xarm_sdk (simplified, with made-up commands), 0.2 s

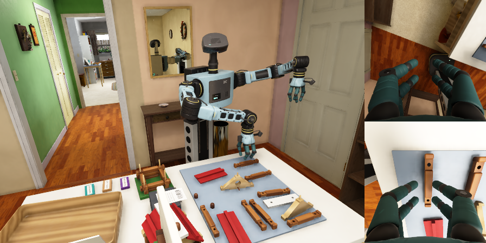R 444 -130 68, 0 0 -100, 94 -34 0, 26, tips 18 -21 131, 19 21 131, -19 21 131, -19 -22 131. L 465 296 302, 0 0 -100, 0 -100 0, 27, tips 19 22 131, 19 -22 131, -19 -22 131, -19 22 131. Base. Camera 1081 -997 674, -76 54 -36, 59 80 -5
right.set_servo_cartesian([443.7, -130.2, 68.2, 179.9, -0.1, 70.3])
right.set_gripper_position(200)
right.move_thumb(18.5, -21.3, 131.2)
right.move_index(18.6, 21.2, 130.8)
right.move_middle(-18.6, 21.2, 130.9)
right.move_ring(-18.6, -21.6, 130.7)
left.set_servo_cartesian([465.3, 295.9, 301.8, -179.9, -0.1, 0.1])
left.set_gripper_position(205)
left.move_thumb(18.6, 21.6, 131.2)
left.move_index(18.6, -21.6, 131.1)
left.move_middle(-18.6, -21.7, 131.0)
left.move_ring(-18.6, 21.8, 130.9)
base.move(0.0, 0.0, 0.0)

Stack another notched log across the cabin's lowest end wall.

right.set_servo_cartesian([448.5, -132.2, 58.3, 179.9, -0.1, 70.1])
right.set_gripper_position(197)
right.move_index(18.6, 20.8, 130.7)
right.move_middle(-18.6, 21.1, 130.7)
right.move_ring(-18.6, -21.7, 130.7)
left.set_servo_cartesian([465.4, 296.0, 301.8, -179.9, -0.1, 0.1])
left.set_gripper_position(204)
left.move_thumb(18.6, 21.8, 131.3)
left.move_index(18.6, -21.6, 130.6)
left.move_middle(-18.6, -22.1, 130.6)
left.move_ring(-18.6, 22.2, 130.6)
base.move(-0.1, 0.1, 0.0)
